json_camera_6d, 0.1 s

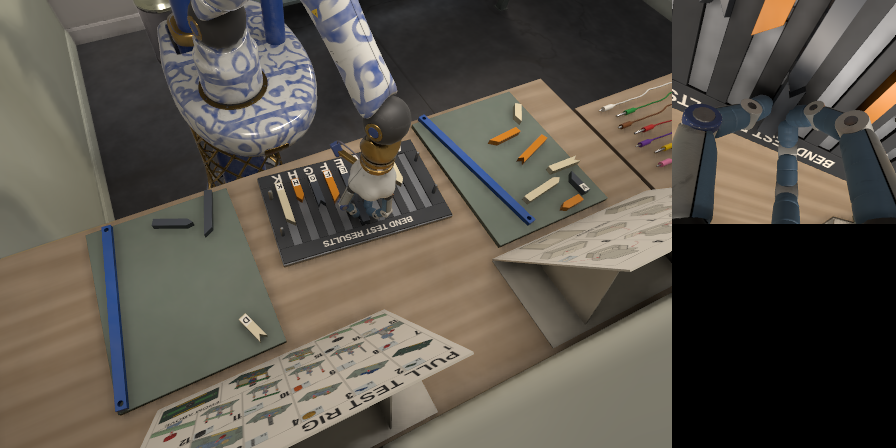R 60 -30 847, -7 52 85, 94 -24 22, 9, tips 0 -19 145, 6 7 141, -5 7 141. Base. Camera 751, 3 -50 -87
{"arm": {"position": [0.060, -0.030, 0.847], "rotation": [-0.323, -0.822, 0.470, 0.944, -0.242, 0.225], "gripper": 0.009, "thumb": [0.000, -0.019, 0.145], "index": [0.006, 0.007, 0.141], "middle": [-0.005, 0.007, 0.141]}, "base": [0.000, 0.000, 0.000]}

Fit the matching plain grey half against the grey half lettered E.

{"arm": {"position": [0.059, -0.029, 0.852], "rotation": [-0.323, -0.821, 0.470, 0.944, -0.242, 0.225], "gripper": 0.000, "thumb": [0.000, 0.003, 0.134], "index": [-0.010, -0.006, 0.128], "middle": [0.010, -0.006, 0.128]}, "base": [0.000, 0.000, 0.000]}
